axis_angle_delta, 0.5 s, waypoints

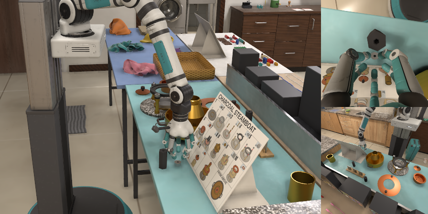R 482 -376 57, 0 1 -100, 64 77 1, 41, tips 0 -28 147, 26 -9 147, 17 23 147, -17 23 147, -27 -9 146. Base. Camera 325 -1762 847, 5 92 -39, 100 -5 2

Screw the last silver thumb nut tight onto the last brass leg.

position: 0.1 0.0 -2.2; rotation: -0.76 -0.22 0.61 0.7; gripper: 4.1; thumb: 0.0 0.0 -0.1; index: 0.0 0.0 0.0; middle: -0.1 0.1 -0.1; ring: 0.0 0.0 0.0; little: -0.1 -0.1 0.0
base: 0.0 0.1 0.0
